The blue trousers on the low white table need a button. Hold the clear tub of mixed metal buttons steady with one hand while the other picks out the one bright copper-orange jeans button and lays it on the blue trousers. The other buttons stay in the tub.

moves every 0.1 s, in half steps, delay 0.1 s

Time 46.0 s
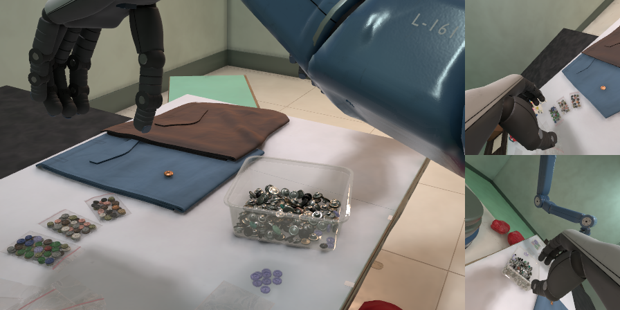C526 R542565451473589464479458412052t521530677i530603678m506603678r482604673l461607655e624437524 L459559395491598483589501455086t521487677i530380678m506380678r482379673l461376655e544526296

hold
hold
hold
hold
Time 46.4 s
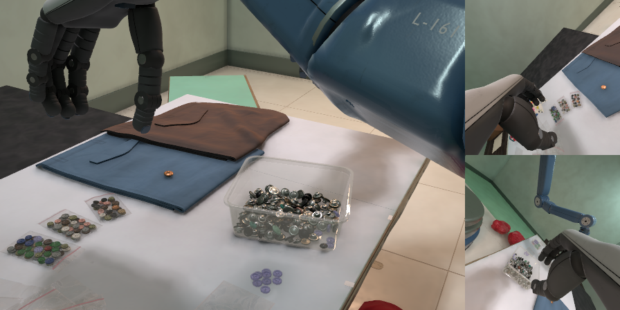C526 R542565451473589464479458412052t521530677i530603678m506603678r482604673l461607655e624437524 L459559394491598483589500455086t521487677i530380678m506380678r482379673l461376655e544526295

hold
hold
hold
hold
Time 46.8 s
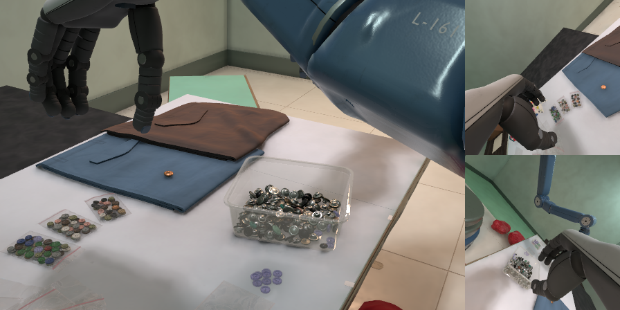C526 R542565451473589464479458412052t521530677i530603678m506603678r482604673l461607655e624436524 L459559394491598483589500455086t521487677i530380678m506380678r482379673l461376655e544526295

hold
hold
hold
hold
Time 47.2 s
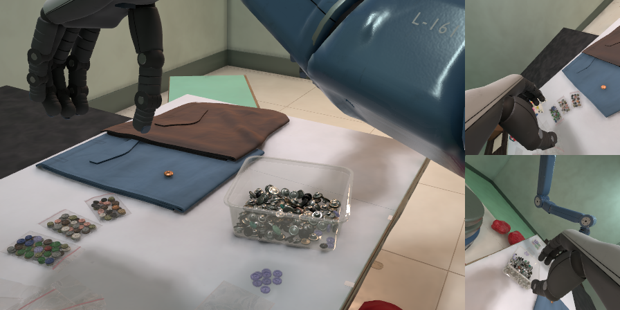C526 R542565451473589464479458412052t521530677i530603678m506603678r482604673l461607655e624436524 L459559394491598483589500455086t521487677i530380678m506380678r482379673l461376655e544526295

done
